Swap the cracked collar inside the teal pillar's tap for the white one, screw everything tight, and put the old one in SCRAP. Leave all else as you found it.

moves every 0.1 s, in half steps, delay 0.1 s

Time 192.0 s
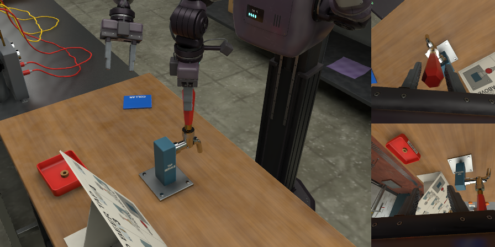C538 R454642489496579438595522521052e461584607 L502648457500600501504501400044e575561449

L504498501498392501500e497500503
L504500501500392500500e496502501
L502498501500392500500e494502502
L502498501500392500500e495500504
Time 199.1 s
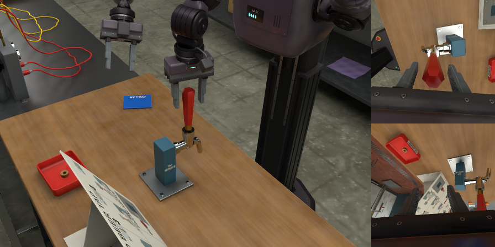C538 R454642489496579438595522522052e461584607 L502648457500600500406500466056e576551457

L502482499
L504456501
L504434501
L506426500501500502500
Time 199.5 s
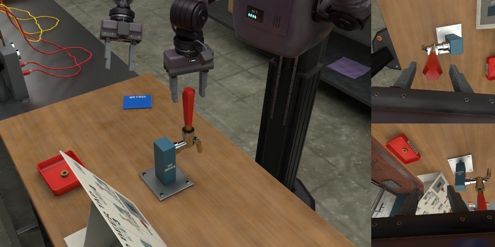C538 R454642489496579438595522521052e462584607 L502641457500600500406500466062e577549459

L516428504498500509500
L531436506497500519500
L548450507493500529500
L560468508494500537500
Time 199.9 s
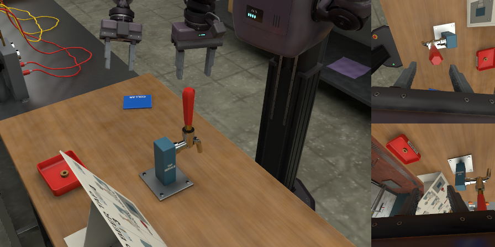C538 R454642489496578438595522521052e462584607 L506626458490599498406490466062e588543460

L563476511493500541500e632528445
L564478513493500541500e628548446
L560478514492500540500e619566450
L558480513492500540500e610584457
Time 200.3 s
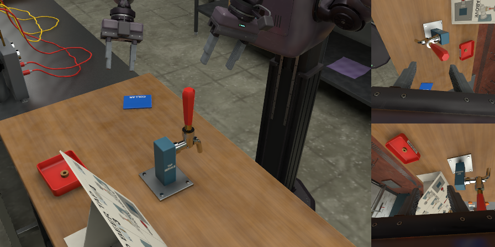C538 R454642489496579438595522522052e461584607 L520621460459591492415459468062e617548449

L550484509495500533500e592578472
L538486508496500524500e565560486
L521492507497500513500e531536493
L507498504e507514496
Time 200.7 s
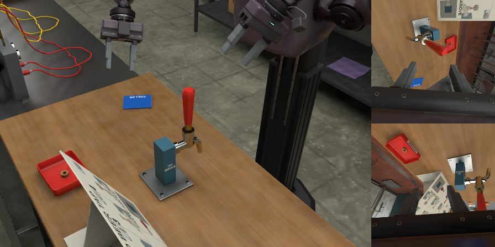C538 R455642489496579438595522522052e461584607 L529617462440579488426439470062e639564442

hold
hold
L502498501
hold
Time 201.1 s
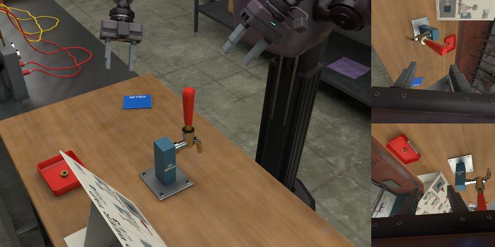C538 R454642489496579438595522522052e461584606 L529618462440579488426439470062e640566442

hold
L504496501
hold
hold
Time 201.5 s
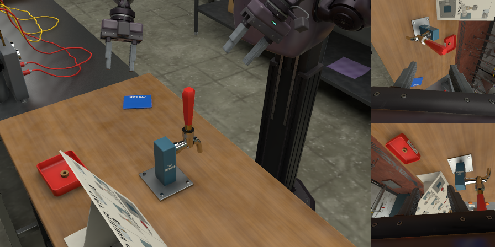C538 R454642489496579438595522521052e461584607 L529617462440579488426439470062e640566442

hold
hold
hold
hold
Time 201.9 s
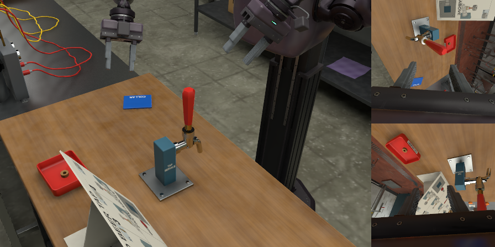C538 R454642489496579438595522521052e461584607 L529617462440579488426439470062e640566442

hold
hold
hold
hold
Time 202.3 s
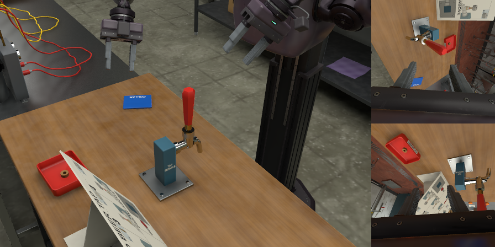C538 R454642489496579438595522521052e461584607 L529617462440579488426439470062e640566442

done
